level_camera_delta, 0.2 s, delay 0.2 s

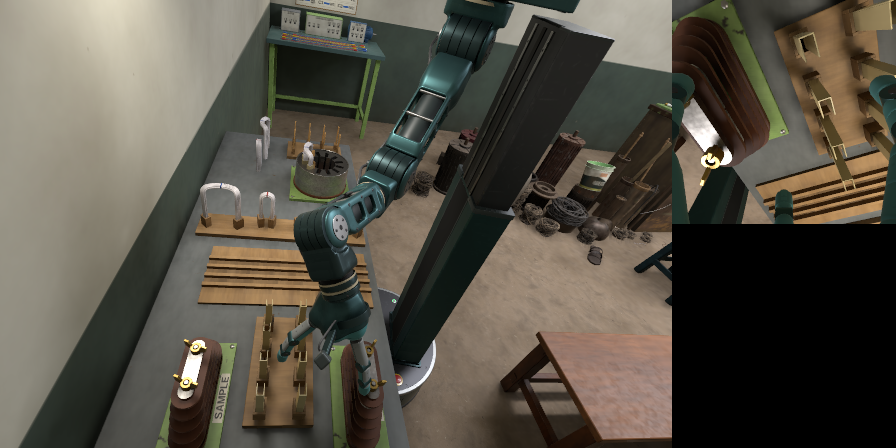R 77 555 314, 0 100 -1, -68 1 73, 148, tips 0 -87 152, 73 42 152, -73 42 153. Base. Camera 699, 10 64 76, 99 -16 0

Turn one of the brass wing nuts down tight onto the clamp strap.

R510501522501506500491t500507502i500500500m501500500 B500500500
